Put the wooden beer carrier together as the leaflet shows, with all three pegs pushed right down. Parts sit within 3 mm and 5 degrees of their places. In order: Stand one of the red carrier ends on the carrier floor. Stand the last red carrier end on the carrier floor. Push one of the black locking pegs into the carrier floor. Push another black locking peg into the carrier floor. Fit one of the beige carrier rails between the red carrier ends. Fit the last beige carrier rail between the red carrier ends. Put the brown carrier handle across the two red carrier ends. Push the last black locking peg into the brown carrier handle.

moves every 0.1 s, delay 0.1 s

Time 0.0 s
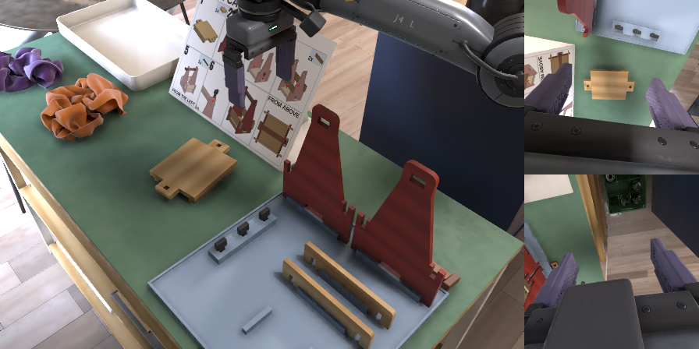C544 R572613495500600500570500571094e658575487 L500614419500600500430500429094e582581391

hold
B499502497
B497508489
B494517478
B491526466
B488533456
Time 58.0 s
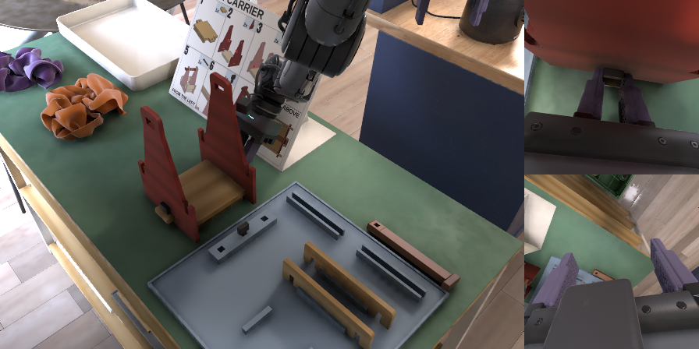C544 R588613478500600500600500498094e642575410 L484682445456579457430500571022e521580404

hold
hold
L500500500500500500515
L500500500500500500513
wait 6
L505488505
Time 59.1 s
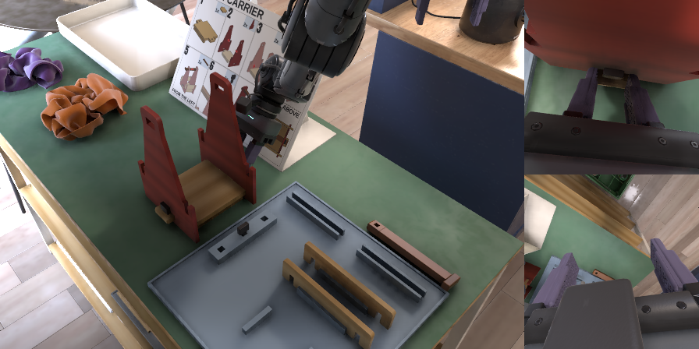C544 R588613478500600500600500498094e642575410 L484682445456579457430500571035e521580404

L510475509
L514470508500506498500
L517471502500512496500
L520476491499517495500
L522481483499521494500
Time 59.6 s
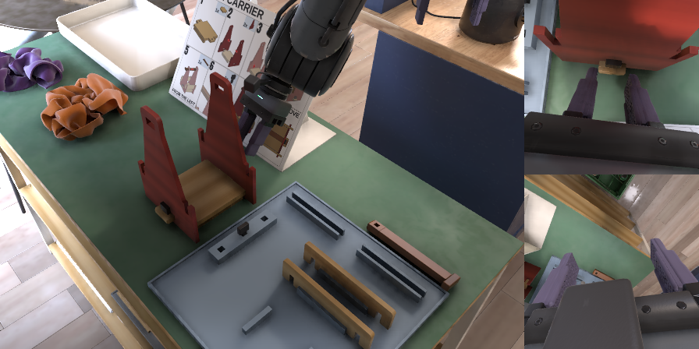C544 R588613478500600500600500498094e642575410 L490670449454580461437501577035e515581393

L523487473499522493500
L523491465499522493500
L522494459499523493500
L519496456499523493500
L517499453499522493500
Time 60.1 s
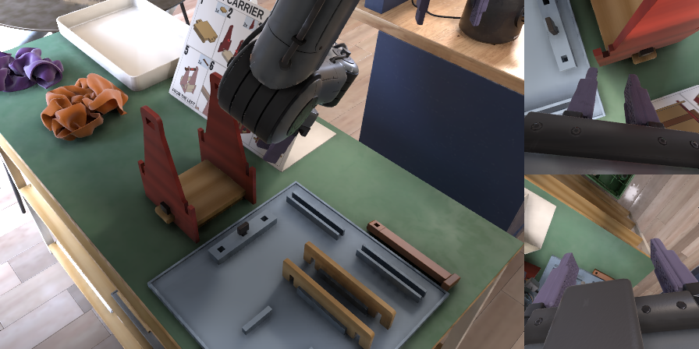C544 R588613478500600500600500498094e642575410 L503663434453586481474507596035e503579368

L515500452500521493500
L512502452500521493500
L509503452500521494500e478473467
L509504452500521494500e477471474
L509505451499521493500
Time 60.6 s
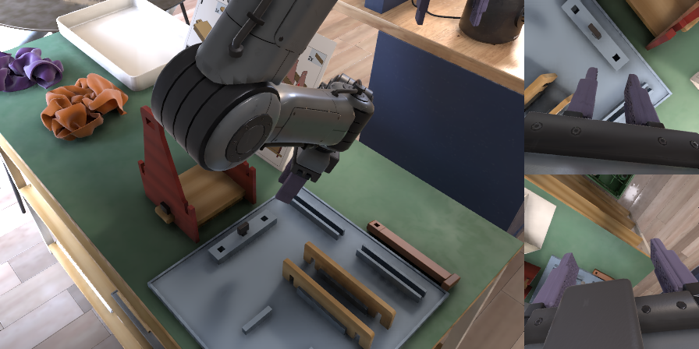C544 R588613478500600500600500498094e642575410 L511663408460591499516508598035e491567346

L508506451499522493500
L510507451500522493500
L514508452500521494500
L518509454500520494500
L520509460500518494500
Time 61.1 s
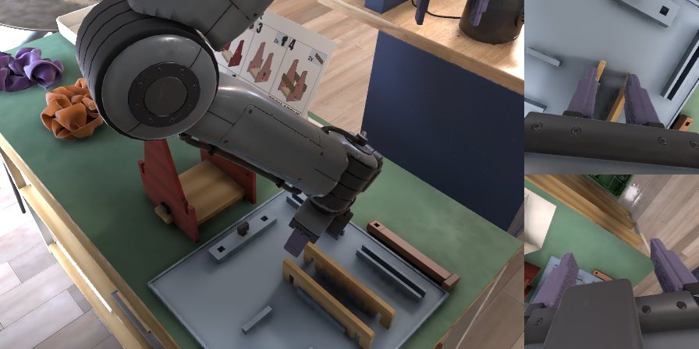C544 R588613478500600500600500498094e642575410 L518667381474596513555504583035e479553340

L518508469500514496500
L511504483500507498500
L504501495500502499500
hold
hold
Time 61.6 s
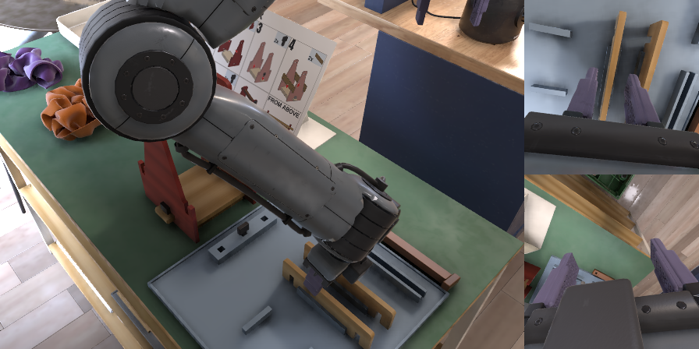C544 R588613478500600500600500498094e642575410 L525670367483597518572500570035e480552338

L500509501
L499517502
L499518503
L499516501
L499516501
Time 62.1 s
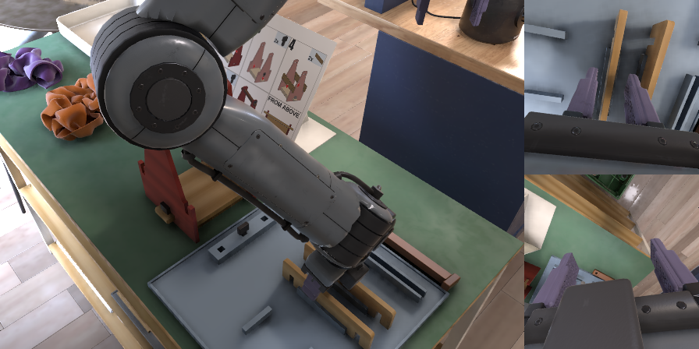C544 R588613478500600500600500498094e642575410 L525676368483597518572500570035e482555339

L499515501
L500509501
hold
hold
L500499500500500500464
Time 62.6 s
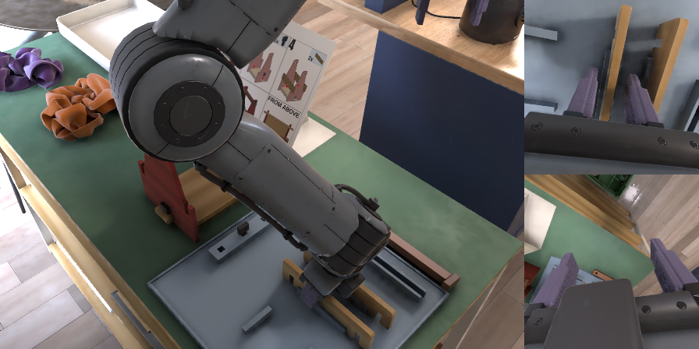C544 R588613478500600500600500498094e642575410 L525682369483597518572500570035e485558339

hold
hold
hold
hold
hold
hold
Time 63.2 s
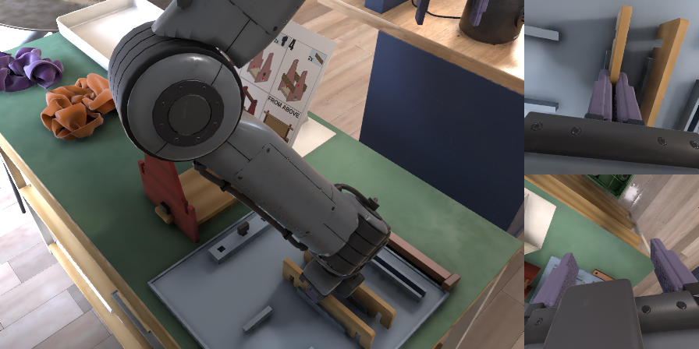C544 R588613478500600500600500498094e642575410 L525681369483597517572500570008e485558339

hold
L500494500
L500488500
L500485500
L500486500
L500492499
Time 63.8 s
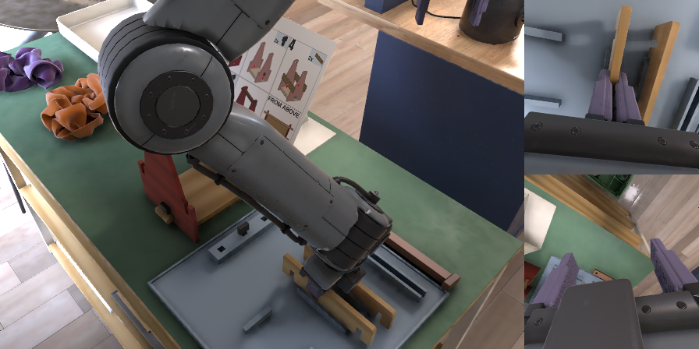C544 R588613478500600500600500498094e642575410 L525677369483597517572500570008e482555339

L500497500
hold
hold
L491487509501500501500
L482474520502499501500
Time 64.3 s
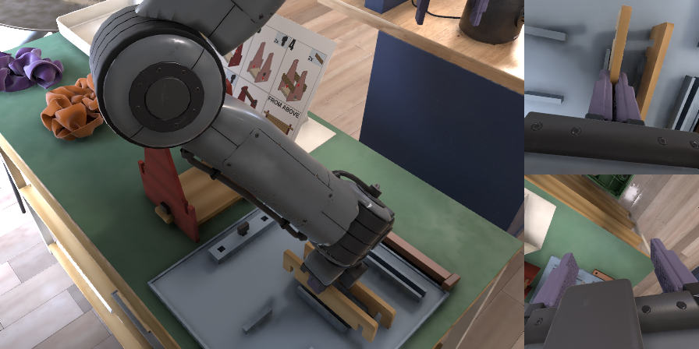C544 R588613478500600500600500498094e642575410 L525675369483597518571500570008e481554339

L475469529502498501500
L475470535501496501500
L473472539501494500500
L470475539500494500500e476470523
L467477538499493500500
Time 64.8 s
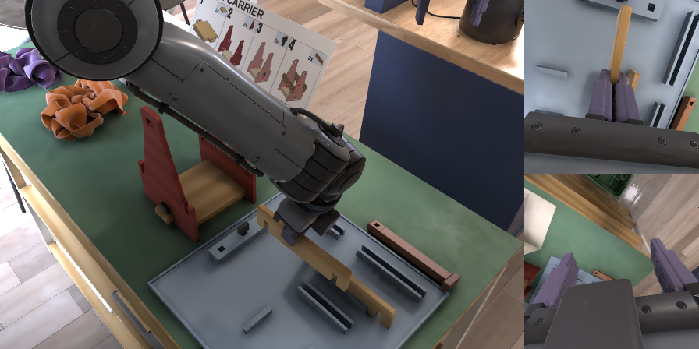C544 R588613478500600500600500498094e642575410 L512659384481596519567499574008e468541348

L467479538499492500500
L465481538499492500500
L464484537499491499500
L462486536498490499500
L461486535498490500500
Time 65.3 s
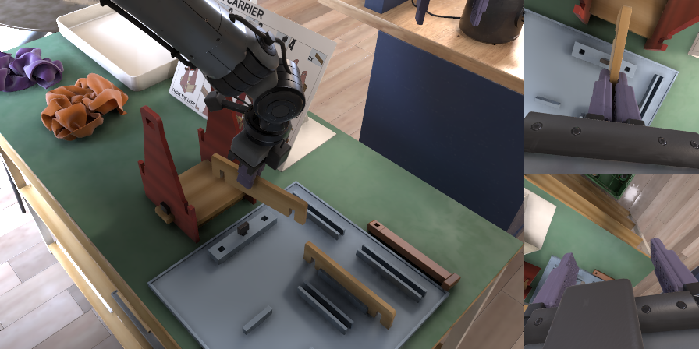C544 R588613478500600500600500498094e642575411 L492648405479596515556499583008e458526362

L460488534498489500500
L459490534498488500500
L458491534498488500500
L458492533497487499500
L456494532497485499500
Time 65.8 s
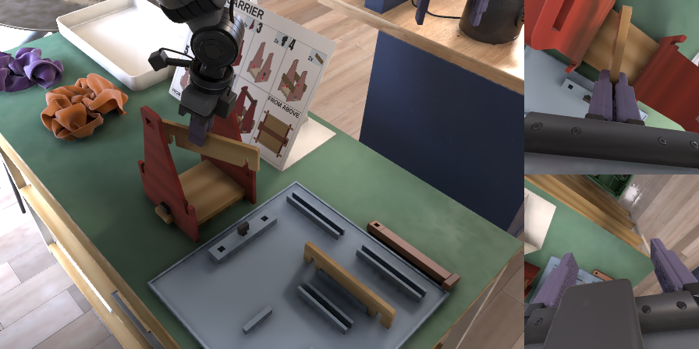C544 R588613478500600500600500498094e642575411 L469642423477597507537502593008e456522370

L456497531497484500500
L456500529496482500500
L457502528496480500500
L463505525496478500500
L470509519495477499500
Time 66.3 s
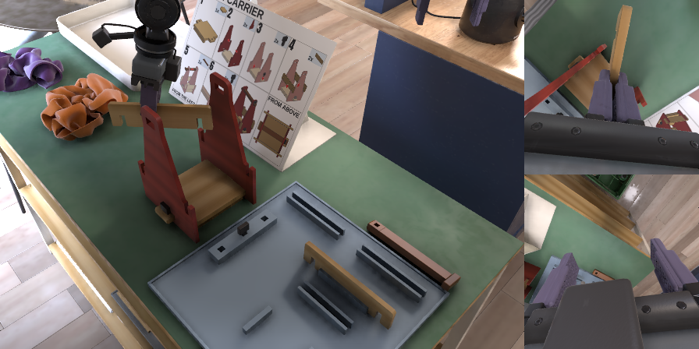C544 R588613478500600500600500498094e642575411 L444641439479598493504508600008e462539379

L481512512494477499500
L491514506494476500500
L503518499494476501500
L514520493494477500500
L524520487494478500500
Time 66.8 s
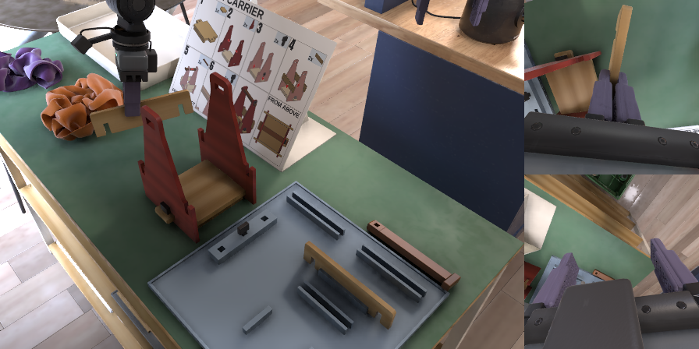C544 R588613478500600500600500498094e642575411 L436647445489596476460518590008e474548403

L530518484495479500500
L528515485496484500500
L522510489497489500500
L512505494
hold
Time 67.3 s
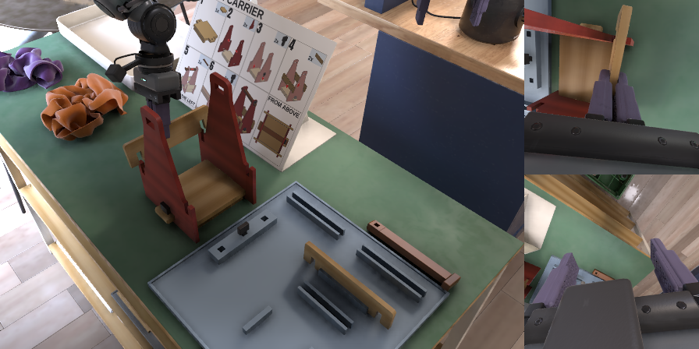C544 R588613478500600500600500498094e642575411 L451656438499594466433525570008e480554406

hold
hold
L500500500
L500502501
L499504501
L499505501
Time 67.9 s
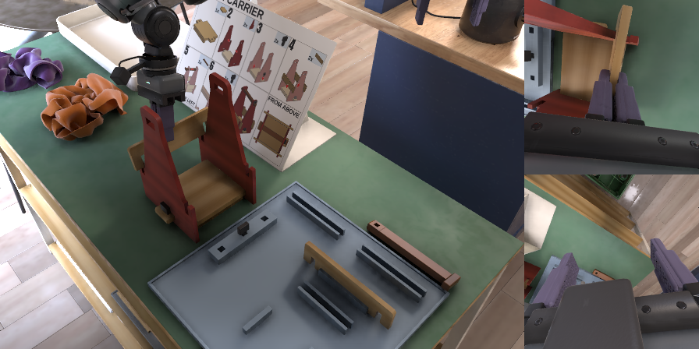C544 R588613478500600500600500498094e642575411 L452657438500594465433525569008e480555406

L500505501
L500505500
L500506500
L500506500
L500505501
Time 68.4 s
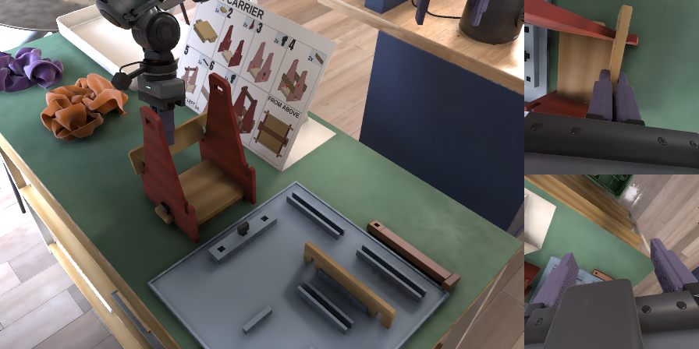C544 R588613478500600500600500498094e642575411 L451660438500594465433526569008e482555408

L500505501
L500505500
L500506500
L500506500
L500505500
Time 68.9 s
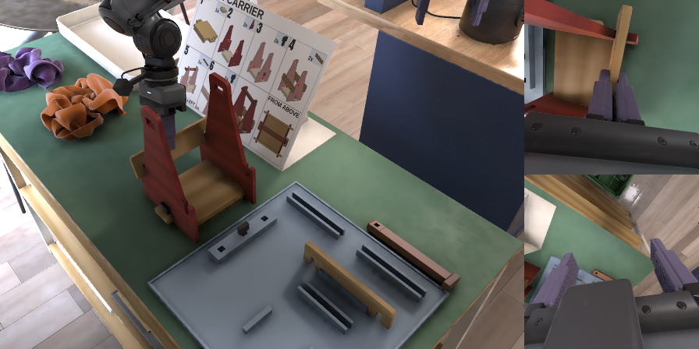C544 R588613478500600500600500498094e642575411 L451663438500594465433526569008e484555411

L500504500
L499503500
hold
L500502500
L499503501
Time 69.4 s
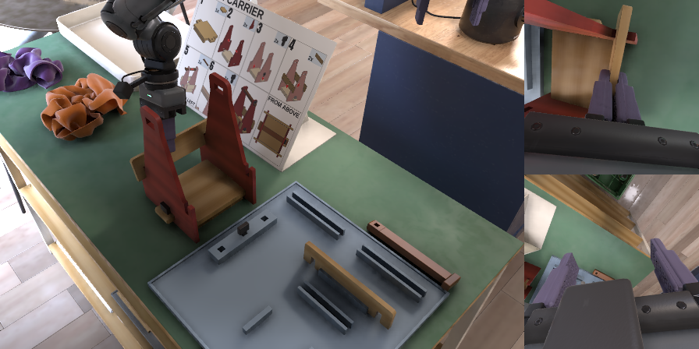C544 R588613478500600500600500498094e642575411 L451665438500594465433526569008e485555413

L499503502
L498502501501499501500e501501498
L496501502503500503500e494505484
L497501501505500505500e488509471
L500502500507500507500
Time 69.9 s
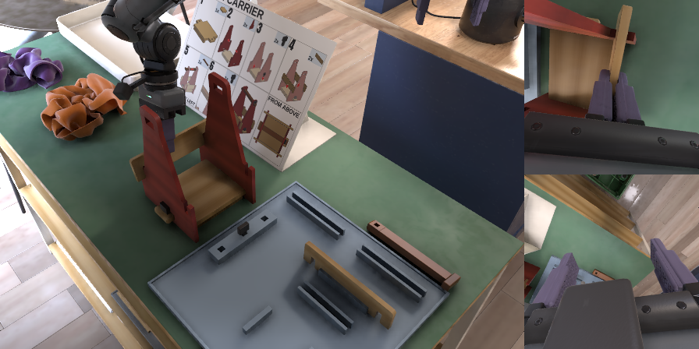C544 R588613478500600500600500498094e642575410 L450665439499594467432523570008e485555412

L502503498509500508500
L502504498509500508500
L503505498507500506500
L502505499504500504500
L501505499503500502500
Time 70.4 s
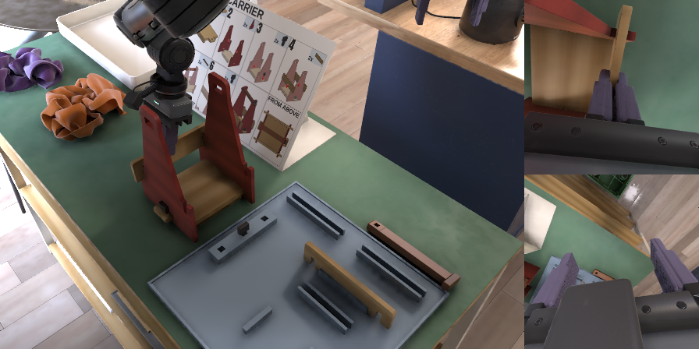C544 R588613478500600500600500498094e642575410 L451667439485597481430503571008e478559391

L501506499
L501506499
L501506500
L501505499
L500503499
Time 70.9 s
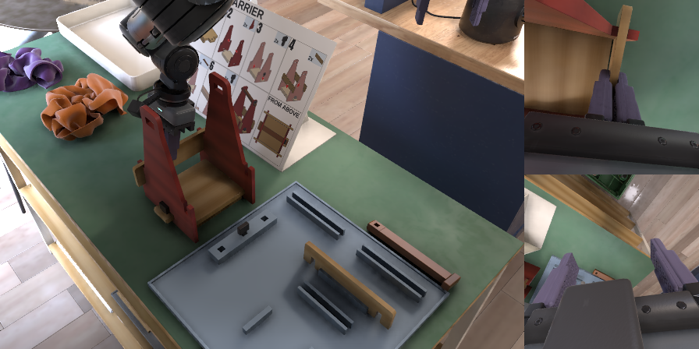C544 R588613478500600500600500498094e642575410 L451670439483597483430500571008e479560390

hold
L501501500
hold
L501501500500500500520
hold
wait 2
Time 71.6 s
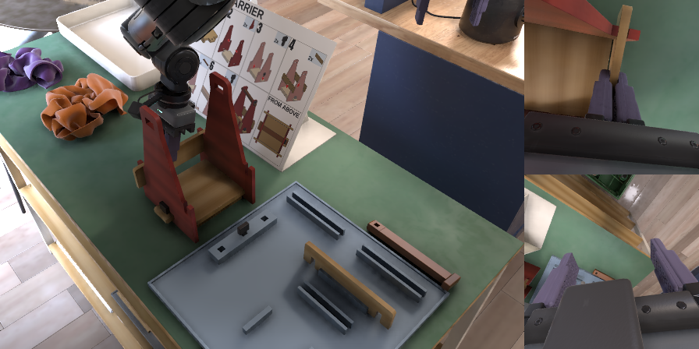C544 R588613478500600500600500498094e642575410 L451671439483597483430500571008e479560390

hold
hold
L499500500
hold
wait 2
L501484501
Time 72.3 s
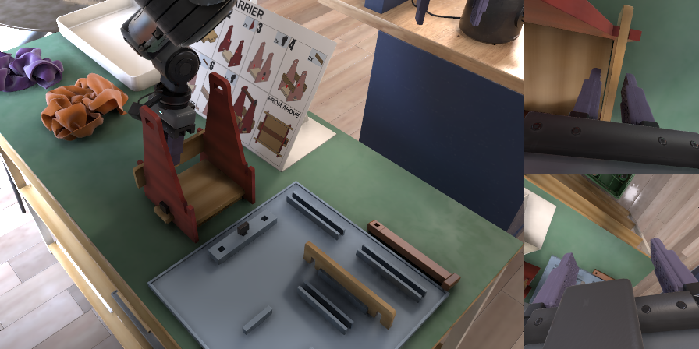C544 R588613478500600500600500498094e642575410 L451671439483597483430500571028e479560390

L502468501500501500500
L500459497500507500500
L501458492500513500508
L505464486501517500500
L511473481501520499500
